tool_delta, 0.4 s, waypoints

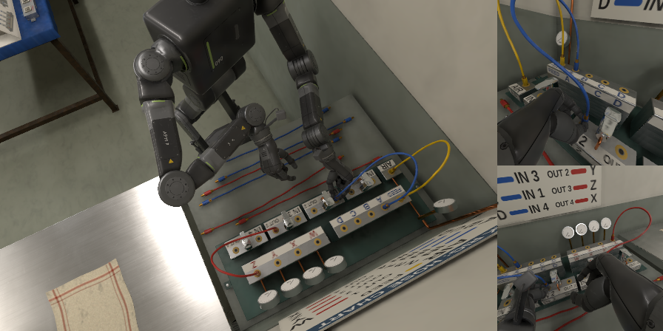R 83 896 334, 68 72 -14, -16 -5 -99, 13, tips 15 27 124, 15 67 125, 6 43 74, -10 40 66, -22 39 60. L 238 1013 285, -11 71 -70, -97 7 23, 0, tips 16 -36 123, 16 -56 125, 7 -45 63, -10 -43 56, -22 -42 51. Base. Camera 1076, -6 93 37, 100 7 0

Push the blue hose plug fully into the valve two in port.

R500499500500500500499t500500499i500500500m500500500r500500500l500500500 L483505514499498500500t504465482i508536479m500500500r500500500l500500500 B500500500
